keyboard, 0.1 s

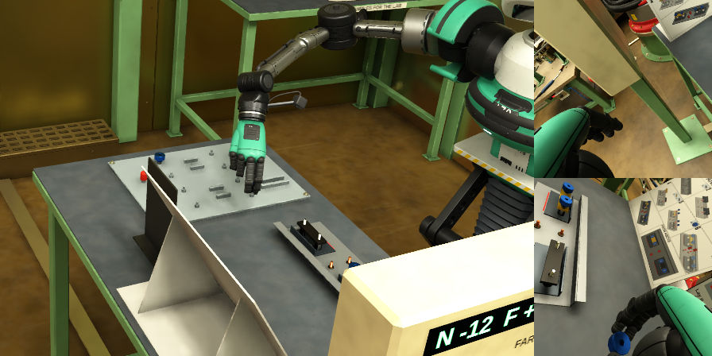R 70 940 1640, 0 100 0, 0 0 -100, 18, tips 15 31 124, 23 64 125, 6 64 125, -10 43 56, -22 42 51. L 700 789 1142, 0 100 0, 78 0 62, 96, tips 15 12 123, 21 -106 124, 4 -106 125, -13 -107 122, -28 -104 102. Base. Camera 1018, 5 49 87, 99 -11 0

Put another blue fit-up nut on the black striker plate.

R> d14 s10 q4 x15
